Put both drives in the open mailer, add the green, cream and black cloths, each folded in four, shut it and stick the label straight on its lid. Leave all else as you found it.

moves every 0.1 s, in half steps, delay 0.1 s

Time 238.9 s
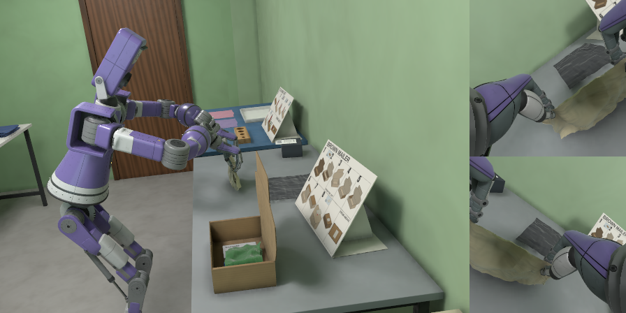C519 R487665690510600500599490505000t516538625i521552626m508549626r487547622e436620616 L484663734510600500401510494000t516462625i521449626m506452626r488453622e401612786

R517468475500496496500 L513474476500496496500
R516480473500496496500 L515482476500498496500
R516484468500498496500 L516488468500498496500
R520486462500500496500e494486468 L517490464500500496500
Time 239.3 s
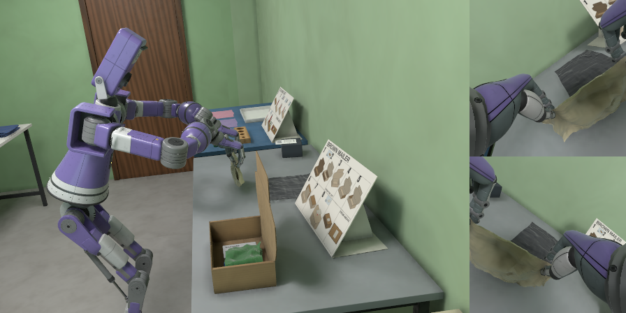C519 R491659684513599501599487508000t516538625i521552626m508549626r487547622e436617611 L487658729513599501401513492000t516462625i521449626m506452626r488453622e405611784

R520490458500500496500e493486466 L520492456500500496500
R522492453 L521492453500500496500
R521496453501500497500 L521498453501500497500
R520494458 L519496459501500497500e528498470
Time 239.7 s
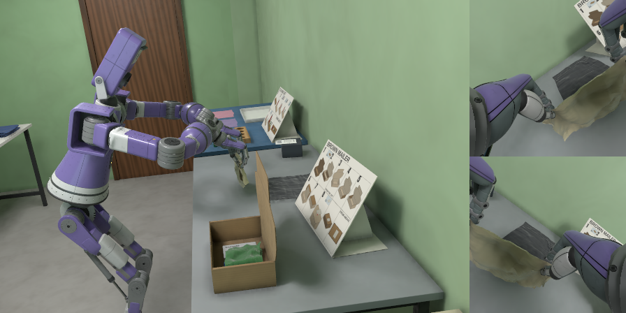C519 R496656674516599501598484508000t516538625i521552626m508549626r487547622e434614602 L492656719516599501402516492000t516462625i521449626m506452626r488453622e412612776

R516498467501500497500 L516500467501500497500
R511498475 L511498475
R506500489499500498500
L501500497499500498500
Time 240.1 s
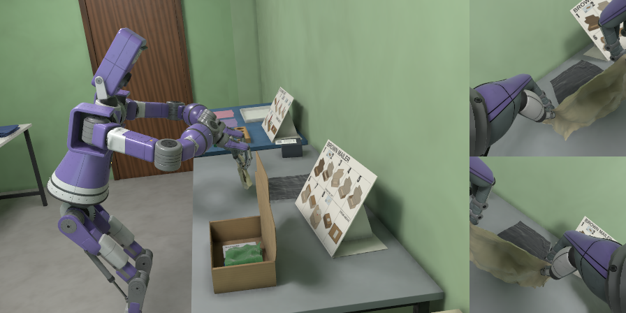C519 R498656669517599501598483508000t516538625i521552626m508549626r487547622e432614598 L494656714517599502402517492000t516462625i521449626m506452626r488453622e416612772

L500500500
hold
hold
hold
